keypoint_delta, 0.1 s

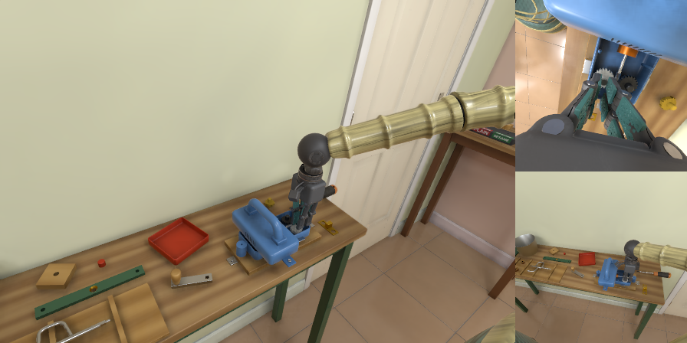R 170 583 673, 0 100 0, -56 0 83, 11. Base. Camera 1514, 4 53 84, 100 -7 0

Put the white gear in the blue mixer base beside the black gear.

R500500499498501505503501497 B500500500
